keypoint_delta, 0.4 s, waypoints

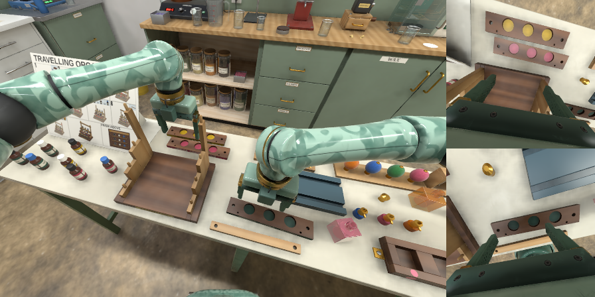R 100 439 194, -1 100 2, 95 1 -31, 99. L -131 386 393, 0 100 -1, 97 0 -26, 99. Base. Head 0 50. Camera 521, 0 77 64, 100 0 0

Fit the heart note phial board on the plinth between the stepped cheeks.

R532525489500501498500500496 L535587541500499502500499502 B500500500
